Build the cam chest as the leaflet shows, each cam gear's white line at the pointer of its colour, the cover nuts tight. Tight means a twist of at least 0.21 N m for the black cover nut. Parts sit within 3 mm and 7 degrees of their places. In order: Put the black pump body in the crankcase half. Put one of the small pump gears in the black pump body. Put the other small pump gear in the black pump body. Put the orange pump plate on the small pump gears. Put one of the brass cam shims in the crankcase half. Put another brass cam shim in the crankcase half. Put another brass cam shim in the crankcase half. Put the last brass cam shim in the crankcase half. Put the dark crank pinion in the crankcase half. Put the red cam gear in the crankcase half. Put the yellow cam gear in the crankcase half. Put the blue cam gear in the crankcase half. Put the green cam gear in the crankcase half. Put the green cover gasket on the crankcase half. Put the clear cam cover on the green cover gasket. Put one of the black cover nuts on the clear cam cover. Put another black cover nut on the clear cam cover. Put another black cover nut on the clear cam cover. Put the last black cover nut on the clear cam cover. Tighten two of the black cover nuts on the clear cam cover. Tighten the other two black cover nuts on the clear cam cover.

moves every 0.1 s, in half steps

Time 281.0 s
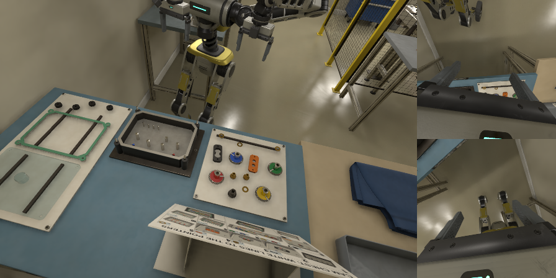C550 R474613481500600500413500549110e415582516 L555614461500600500587500451110e617571496

hold
B504500505
B516500517
B531501533
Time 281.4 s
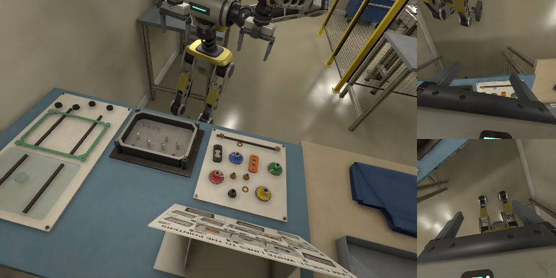C550 R475613477500600500411500546110e415582511 L557614459500600499589500454110e617571496

R500502494 B545502547
L500502496 B555503557
B559503562
L502500499 B557503561
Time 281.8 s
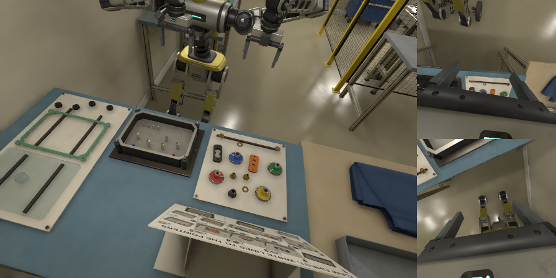C550 R479613450500600500405500531110e414582477 L563614446500600500595500469110e617571494

B551503554
B541502544
B528501530
B513500514
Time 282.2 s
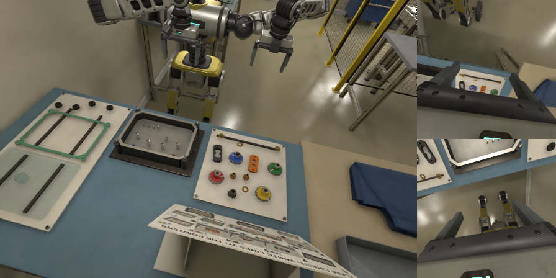C550 R485613432500600500402500519110e418582448 L569614438500600500598500481110e616571492

R498498505 L497498503 B508500503
B517500501
B534500504
B548500507
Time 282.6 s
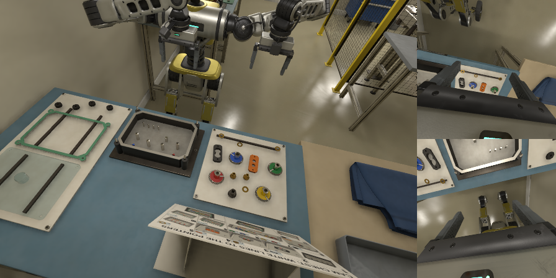C550 R484613424500600500402500518110e417582439 L568614430500600500598500482110e615571486

B557500508
B559501508
B556501508
B549500507
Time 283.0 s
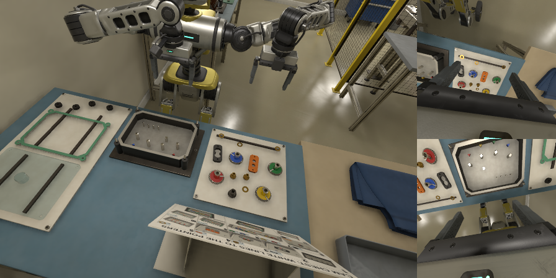C550 R482613399500600500401500516110e415582414 L565614407500600500599500484110e611571465

B539500505
B524500503
B509500501
hold
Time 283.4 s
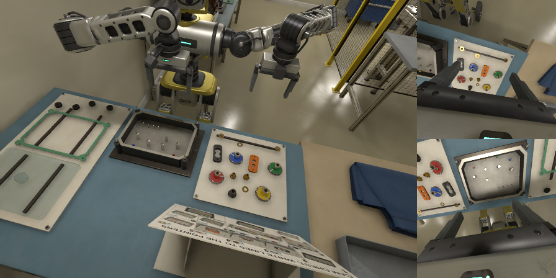C550 R481613390500600500401500515110e413582401 L564614399500600500599500485110e609571454

hold
hold
L501502497
hold
R500500500
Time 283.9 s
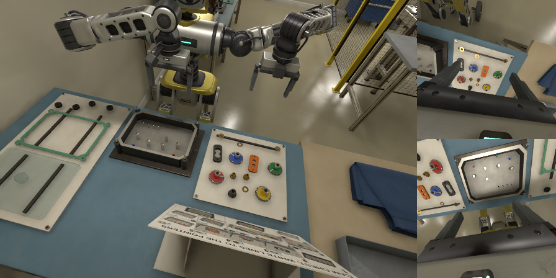C550 R481613390500600500401500515110e414582402 L564614400500600500599500485110e610571455

hold
hold
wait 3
L502502499501498502500
L504504500500496504500
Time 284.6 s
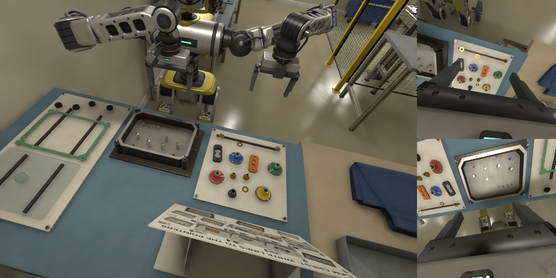C550 R481613390500600500401500515110e414582402 L564614400500600500599500485110e610571455

L504506500498494507500e510526503
L504506499499494509500e514536497
L503508497502494510500e514538493
L501512497502494510500e514544493
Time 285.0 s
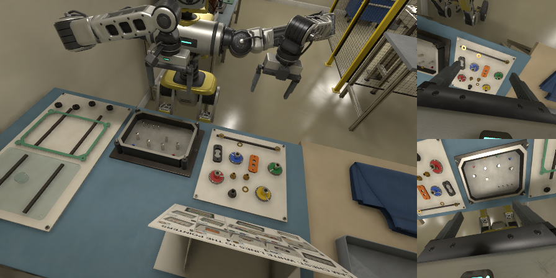C550 R481613390500600500401500515110e414582402 L565616399493600500599507489110e612578455

L497514497502494510500e513546489
L493514494502496512500e513552482
L490514491502496512500e510552475
L487514488502498510500e507552467
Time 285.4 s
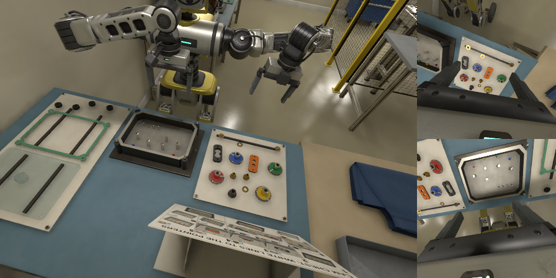C550 R481613390500600500401500515110e414582402 L564619398484599501599516493110e615589451

L482512487503502507500e502542461
L477510485504504505500e501538452
L473508485503506503500e497532446
L472504483502506499500e492526443
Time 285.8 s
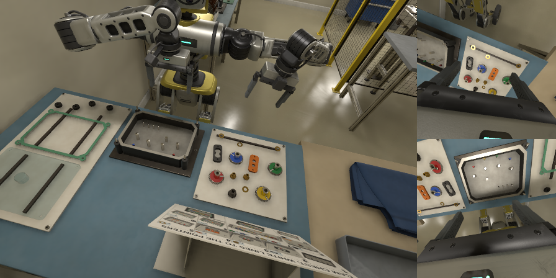C550 R481613390500600500401500515110e414582402 L559621395480598503598520491110e615597441

Re501500502 L472500483500508496500e487518443
L471496481500508494500e483508442
Re500500500 L471492481498508490500e483496442
L475492484498508488500e478488448
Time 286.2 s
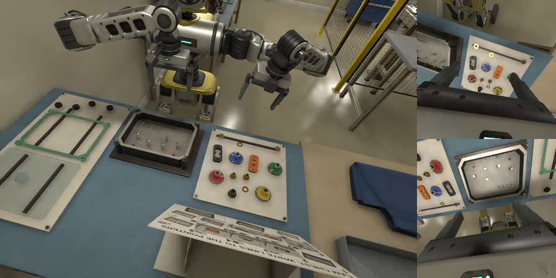C550 R481613390500600500401500515110e413582402 L553621391485599505598515486110e611599429

L480488486497506486500e479482455
L482488487496506484500e480478458
L485488489494504485500e480480463
L489488489495502487500e484476474
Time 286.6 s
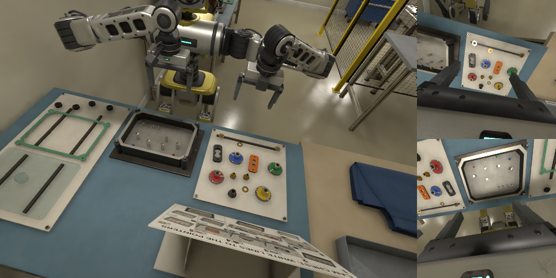C550 R481613390500600500401500515110e414582402 L549618388496600502598504481110e607595420

L492488490496502489500e486478480
L493490494496502491500e487484482
L497494497497502493500e492486490
L499496496
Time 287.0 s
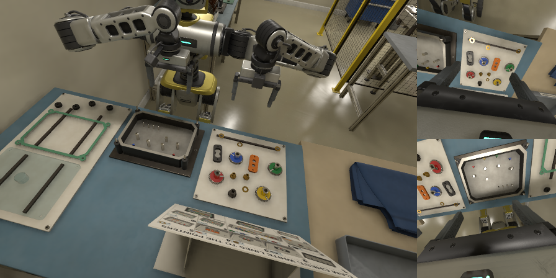C550 R481613390500600500401500515110e414582402 L548616387504600499598496480110e605591416

L499498498499500498500
hold
hold
hold
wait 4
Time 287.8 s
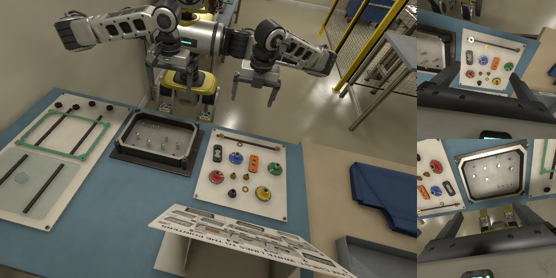C550 R481613390500600500401500515110e414582402 L548616386505600499598495480110e604591416

L496498491493500503500
L493494477485502506500
L490492463478504508500
L486490452469504509500
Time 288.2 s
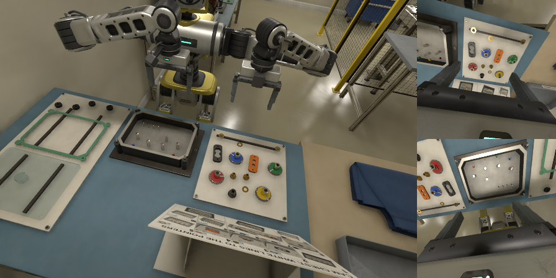C550 R481613390500600500401500515110e414582402 L546614381500599486598497479110e605591416

L485486442464504511500
L483484438460504513500
L482482436458504514500
L482482436457504512500
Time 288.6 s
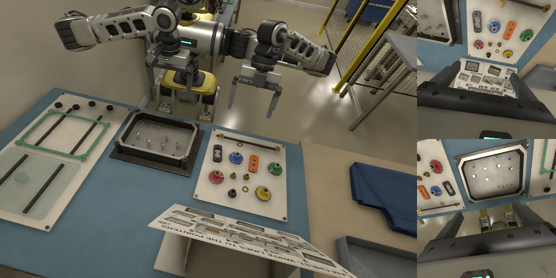C550 R481613390500600500401500515110e414582402 L543611367490590459597499476110e606592418

L485482442459504511500
L487484449466504511500
L491490465475504507500
L493494477484502504500
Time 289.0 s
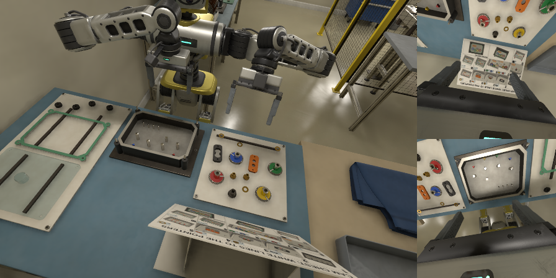C550 R481613390500600500401500515110e414582402 L540608358484578440597500474110e608594421

L496496489493500503500
L498498494496500501500
hold
hold
hold
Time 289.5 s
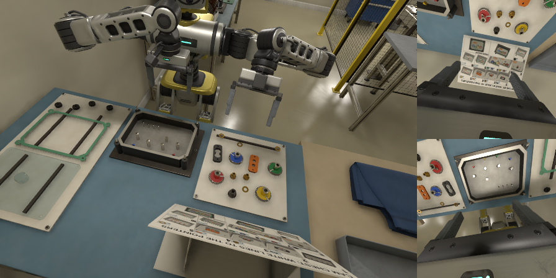C550 R481613390500600500401500515110e414582402 L540608357483577438597500474110e608595421

R481500507e476492509 L496502506506498500495
R458500514e455476521 L492502512515496499484
R429502522501502502500e427464538 L484502519523494500500
R409502530e408462556 L479504525532490499470
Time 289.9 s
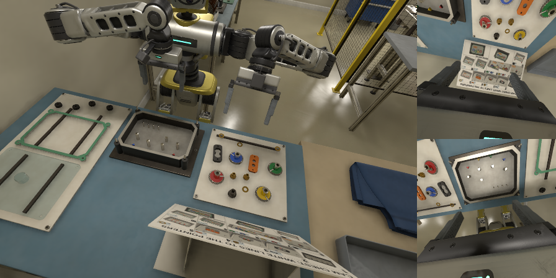C550 R472613393499600500401499516110e404577406 L538608359485582445597502477110e606593417

R392502536501502502500e396474569 L477504530539490496500e465472453
R383502540e393488579 L476504533540488493462
R379502541501502502500e397506584 L475504535542486493500
R379502541501502504500e406524585 L475506535542486493488
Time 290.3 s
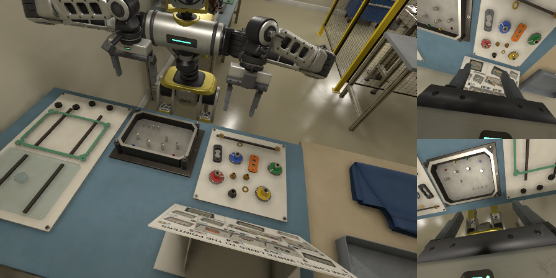C550 R448614401499600500401499517110e382575423 L533609366492595471599504487067e598587407

R378502539e414534590 L476520533540488493500e464480467
R376502540501502504500e422540600 L479536529536488493495e474486476
R377502542501502504500e431544607 L485560523528492494500e485506484
R379502541501502504500e445546608 L490580514518496496500e496524491
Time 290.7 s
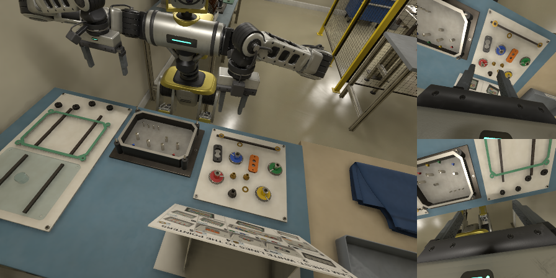C550 R425614409497600500402497518110e365583444 L529615372498600494600501495050e592585402

R390502537501502504500e461540600 L495586508508498499500
R403502532e474534589 L499580503502498499500
R429500522e487516567 L500578500
R454500513e493506545 L500578500
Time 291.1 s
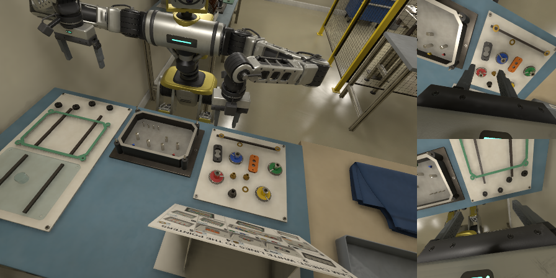C550 R402615417496600500402496519110e358590463 L528635373500600500600500497050e593592401

R474500505e498500524 L501578497
R488500502 L499576498
R496500500501502502500 L500576500
R498500501 L500576500
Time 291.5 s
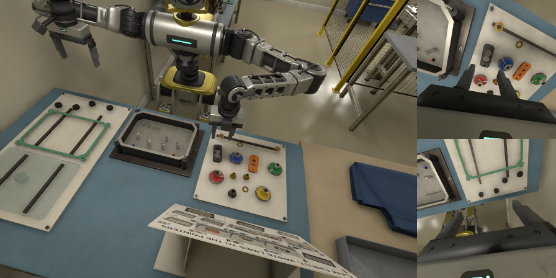C550 R399615418496600501402496519110e358590467 L528649373500600500600500497050e594598402

L500576500
L500572500
L500558500
L498542501
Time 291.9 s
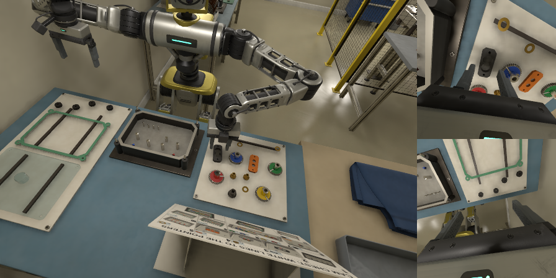C550 R399615418495600501402495520110e358590467 L528665373500600500600500497050e594604401

L498524501
L500510500
hold
hold
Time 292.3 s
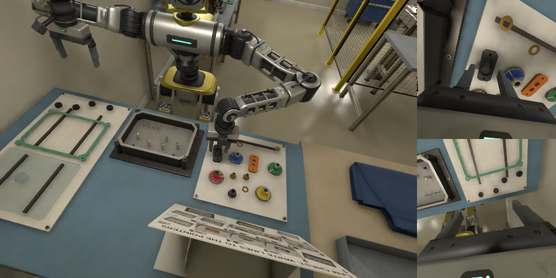C550 R399615418495600501402495520110e358590467 L528670373500600500600500497050e594606401

hold
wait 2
L500512500
L500522500
L500526500500502500500
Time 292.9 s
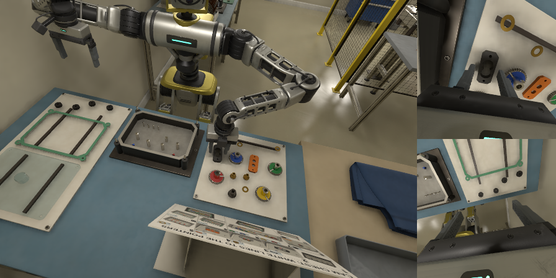C550 R399615418495600501402495520110e358590467 L528673373500600500600500497050e594607401

L502524499e497504499
L500518500e494500496
L500508500
L500502500
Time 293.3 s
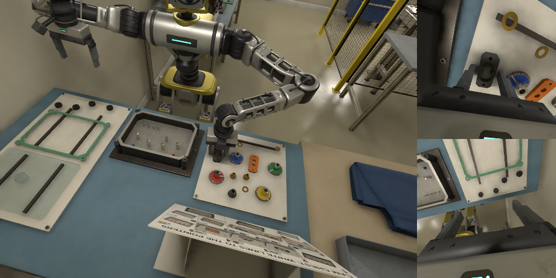C550 R399615418495600501402495520110e358590467 L528676373500600500600500496050e593607401

hold
L500500500500500500479
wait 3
L500500500500500500492
hold
hold
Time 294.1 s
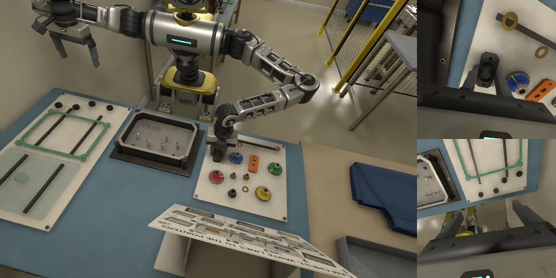C550 R399615418495600501402495520110e358590467 L528676373500600500600500496036e593607401

L500482500
L498460501
L491436504500506500500
L477418507502516499500
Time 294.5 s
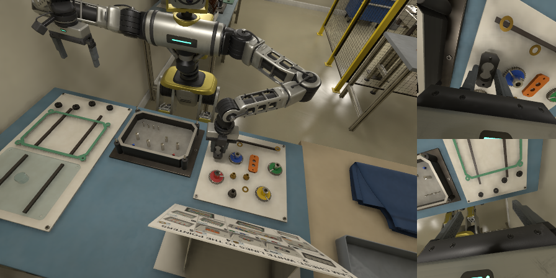C550 R399615418495600501402495520110e358590467 L527668373500600499600500494036e594605401

L446418516502538499500
L420432526500558500500
L399458534500572500500e423476443
L389482535500578500500e407482441
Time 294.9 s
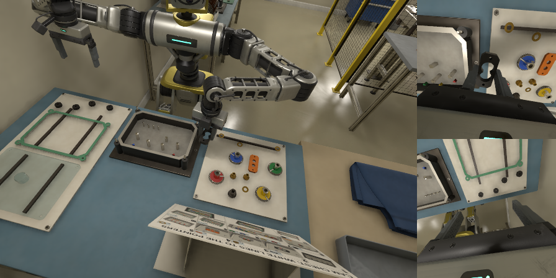C550 R399615418495600501402495520110e358590467 L512654378500600500590500457036e583599392

L384496537500580500500
L384498537501582502500
R500500500 L384498537501582502500
L386500537500582500500
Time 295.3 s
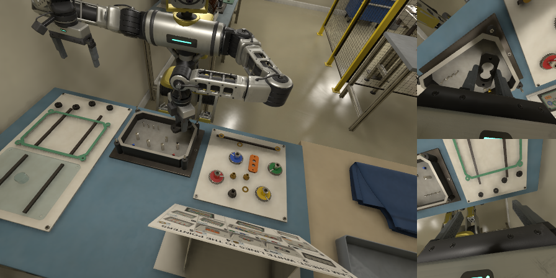C550 R399615418495600501402495520110e358590467 L487653386500600500549500413036e559598382

L386504537500580500500
L389508535499576503500e391498494
L407520531499566503500
L426532524501554502500
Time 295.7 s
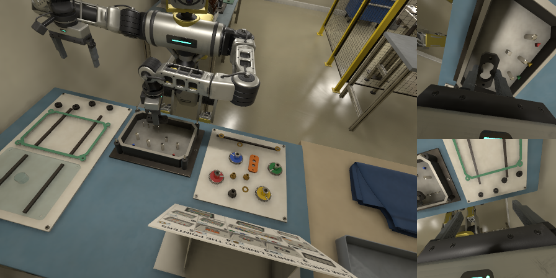C550 R399615418495600501402495520110e358590467 L466654393500600500501500400036e535599380

L456536512501532502500
L482532504498514501500
L496520501
L500508500
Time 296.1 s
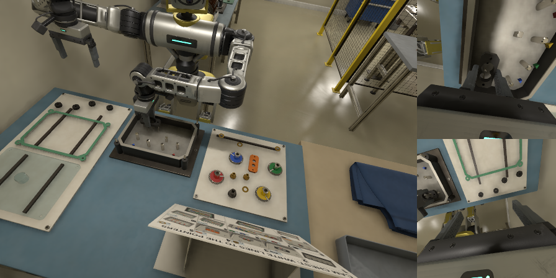C550 R399615418495600501402495520110e358590467 L458662396500600500480500402036e528603381

hold
L502502499
hold
hold
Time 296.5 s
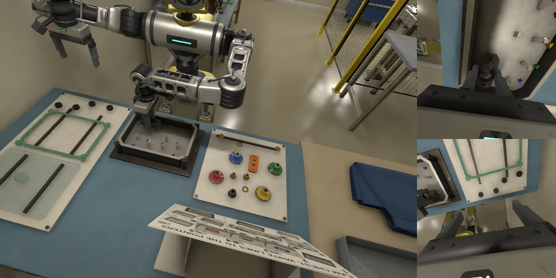C550 R399615418495600501402495520110e358590467 L458662396500600500480500402036e528603381

hold
L500508500
L500516500
L500524500
L500526500
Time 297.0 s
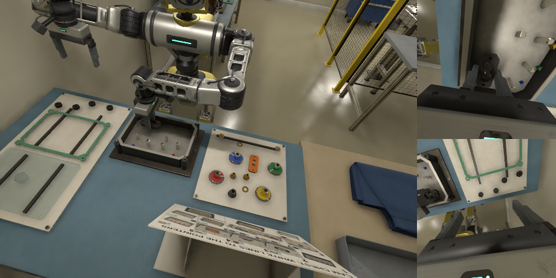C550 R399615418495600501402495520110e358590467 L458665396500600500480500402036e528605381

L502528499
L502526499
L502518499
hold
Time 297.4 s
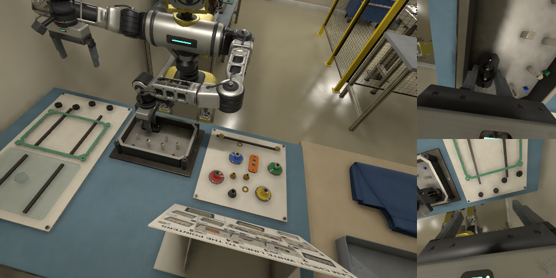C550 R399615418495600501402495520110e358590467 L458670396500600500480500402036e528608381

hold
L502502499500500500515
L502500499500500500507
hold
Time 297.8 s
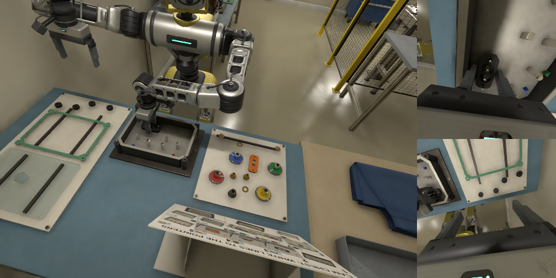C550 R399615418495600501402495520110e358590467 L458670396500600500480500402043e528608381

hold
L498488501
L500470500
L511446494
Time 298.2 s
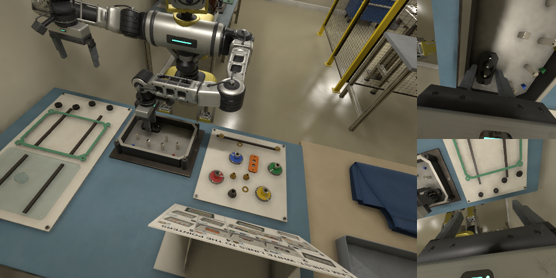C550 R399615418495600501402495520110e358590467 L458666396500600500480500402043e529606381

L528426483500500500503
L556430468500502500497
L589456452502504499500e597470496
L610482440502504499497
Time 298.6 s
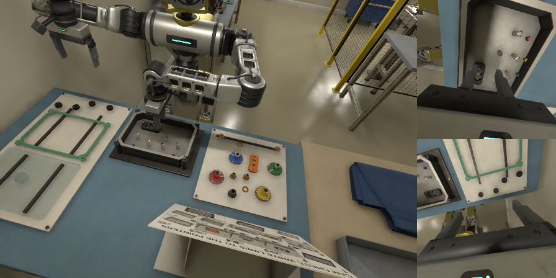C550 R399615418495600501402495520110e358590467 L473654387499600500479500402037e542599380

L615496436500504500500
L615500436499506498500
L615500436
L613500436499504498495
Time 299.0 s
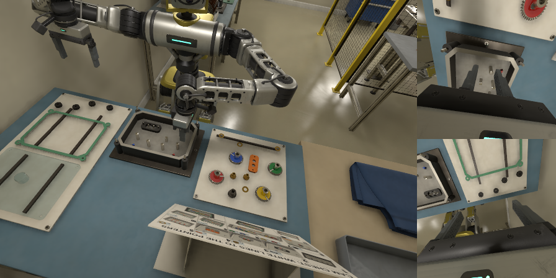C550 R399615418495600501402495520110e358590467 L497654374500600500475500403032e566599384

L614502438500504500500
L615500436500504500500e581494544
L615500436499504498500
L613502436499506498496
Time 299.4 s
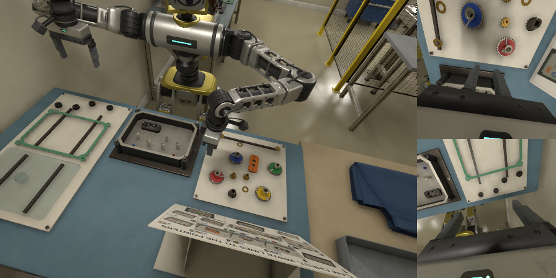C550 R399615418495600501402495520110e358591466 L522654360500600500472500404028e584599393

L609508438
L597524446500504500500
L576546459
L549556471499502498500
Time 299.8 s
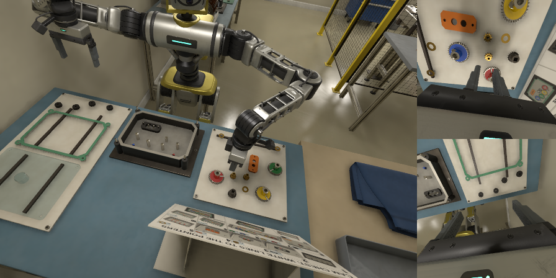C550 R399615418495600501402495520110e358591466 L541661349499600501470500405028e592602400

L523548487
L505532496499500498503e501506502
L500518500e500496500
Le500496500
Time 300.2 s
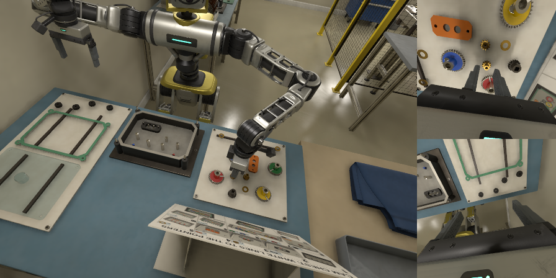C550 R399615418495600501402495520110e358590467 L543667348500600500470500405031e592604400

L499502498500500500495
hold
hold
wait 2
L499510503500502500500
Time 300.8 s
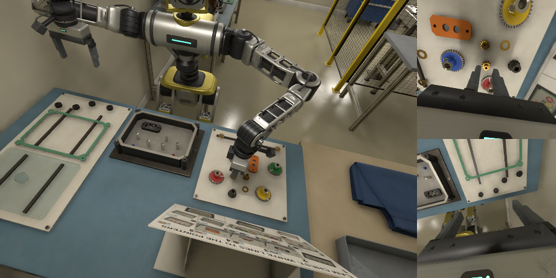C550 R399615418495600501402495520110e358590467 L542667348500600500469500405026e592604400

L499522503
L499526503
L500522500
L500516500
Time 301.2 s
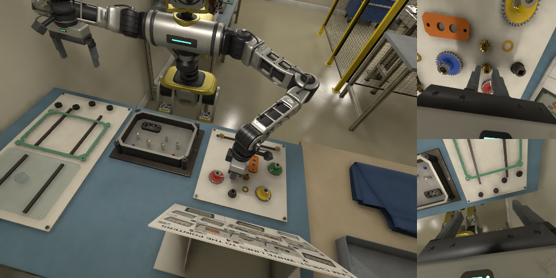C550 R399615418495600501402495520110e358590467 L542672349500600500469501405026e592606399

L500510500
hold
hold
L500500500498500501482
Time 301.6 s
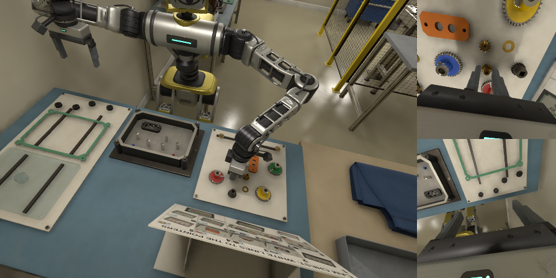C550 R399615418495600501402495520110e358590467 L542673349500600500469500405025e592606399

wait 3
L500500500500500500495
hold
hold
L500482500
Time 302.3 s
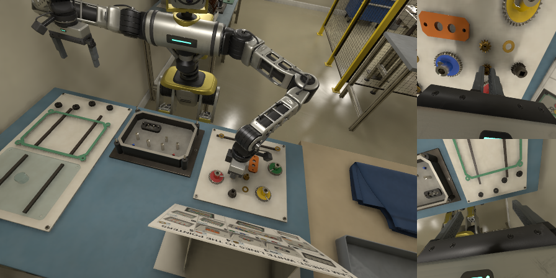C550 R399615418495600501402495520110e358590467 L542673349500600500469500405011e592606400

L498460501
L491434504
L477418513
L450418527502496499500
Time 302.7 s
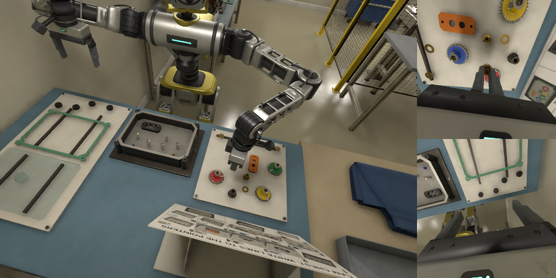C550 R399615418495600501402495520110e358590467 L539658350500600499469499405011e592603400

L424432541502492499500e474472478
L406458550500492500500e463480469
L397482556500492500500e458488467
L394496559503492501500e445496461
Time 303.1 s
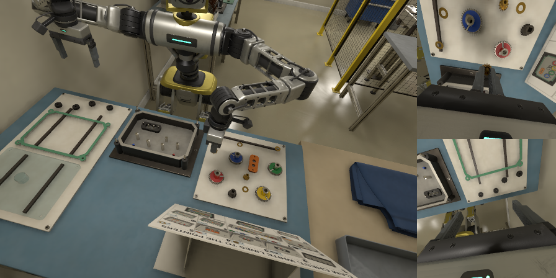C550 R399615418495600501402495520110e358590467 L518650362500600500475500403011e585598394

L393500557503492501500e433494459
L393500557501490502500
L394500559500490500500
L392500560500490500500
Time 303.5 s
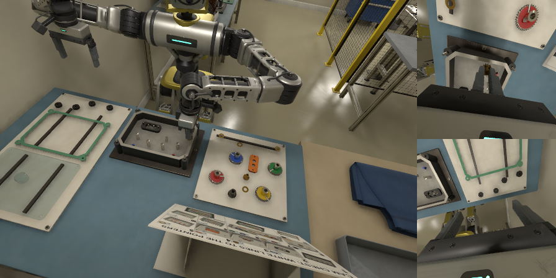C550 R399615418495600501402495520110e358590467 L498650373500600500481500402011e569597385

L392500560501492502500
L393500557501492502500e400490478
L393500557501490502500e398490485
L395502556500490500500
